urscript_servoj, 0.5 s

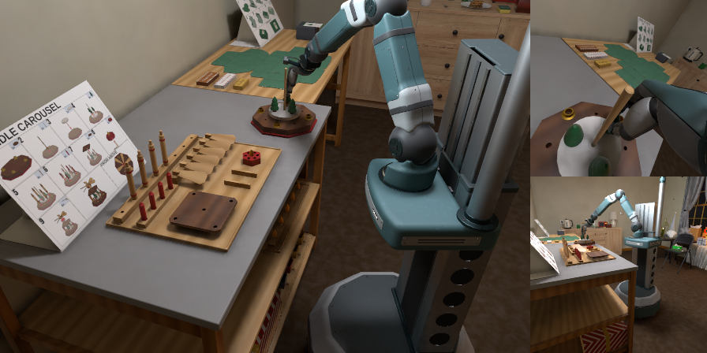R joints 64 24 105 9 28, 352 -540 868, 32 -1 -95, 6 -100 3, 7, tips 15 30 124, 16 59 125, 7 45 62. Torso joints 474. Base. Camera 423 937 1486, 1 -83 -56, -100 -1 -1
servoj([1.1222, 0.4262, 1.8253, 0.1525, 0.4903])
rq_move(237)
set_thumb([0.015, 0.030, 0.124])
set_index([0.016, 0.059, 0.125])
set_middle([0.007, 0.045, 0.062])
set_torso([0.474])
set_base([0.000, 0.000, 0.0000])

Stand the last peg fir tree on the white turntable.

servoj([1.1218, 0.4428, 1.8329, 0.1292, 0.4915])
rq_move(255)
set_thumb([0.017, 0.042, 0.121])
set_index([0.018, 0.048, 0.121])
set_base([0.000, 0.000, -0.0006])
